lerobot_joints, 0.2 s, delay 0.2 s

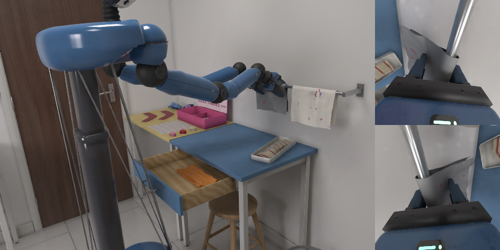R joints -12 62 45 -12 -53 -76, 901 -79 1098, 82 1 -58, -58 -1 -82, 52. L joints -14 63 42 -14 -53 -73, 900 61 1097, 81 0 -58, 58 0 81, 54. Torso joints 646. Base. Camera -370 -1231 1431, 48 83 -29, 85 -51 -7
{"right_j1.pos": -12.0, "right_j2.pos": 62.0, "right_j3.pos": 44.8, "right_j4.pos": -11.8, "right_j5.pos": -53.1, "right_j6.pos": -76.3, "right_grip.pos": 56, "left_j1.pos": -13.7, "left_j2.pos": 63.1, "left_j3.pos": 42.3, "left_j4.pos": -14.4, "left_j5.pos": -52.5, "left_j6.pos": -72.8, "left_grip.pos": 57, "t1.pos": 646.3, "forward.pos": 0.0, "left.pos": 0.0, "turn_left.pos": 0.0}

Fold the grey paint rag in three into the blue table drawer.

{"right_j1.pos": -11.8, "right_j2.pos": 63.7, "right_j3.pos": 38.8, "right_j4.pos": -12.4, "right_j5.pos": -48.6, "right_j6.pos": -75.2, "right_grip.pos": 56, "left_j1.pos": -13.6, "left_j2.pos": 65.3, "left_j3.pos": 35.7, "left_j4.pos": -15.3, "left_j5.pos": -47.7, "left_j6.pos": -71.4, "left_grip.pos": 57, "t1.pos": 646.3, "forward.pos": 0.0, "left.pos": 0.0, "turn_left.pos": 0.0}
